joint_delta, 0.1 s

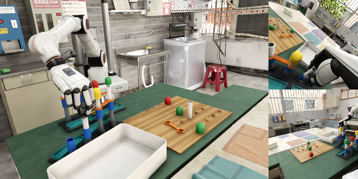R joints 34 41 63 17 73 -92, 723 -297 990, -1 3 -100, 91 41 1, 13, tips 22 46 177, 34 81 178, 9 79 178, -14 61 80, -31 59 72. Torso joints 478. Base. Camera 1417 -451 1317, -82 46 -34, 50 86 -6

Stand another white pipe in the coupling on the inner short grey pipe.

R500503514512483493487t500508498i499497499m500495498r500500499l501499500 B500500500
